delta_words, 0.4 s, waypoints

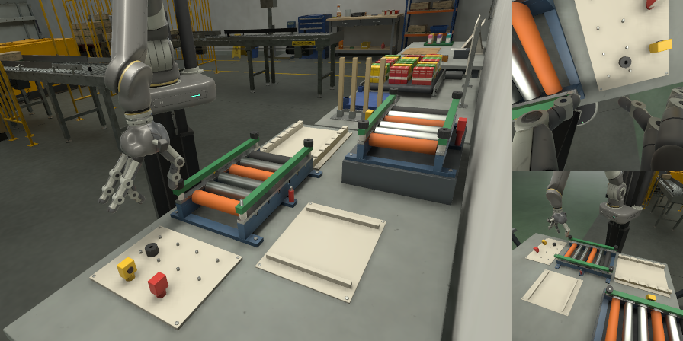R -286 408 742, 2 100 -4, -76 -1 -65, 68, tips 0 -43 175, 30 123 159, 0 48 178, -30 124 157. Base. Camera 538, -4 45 89, 100 8 0

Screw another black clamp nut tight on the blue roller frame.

R right 4 down 1 away 1 ccw 2 open 10t500491501i500502499m500501500r500499501 B501500501
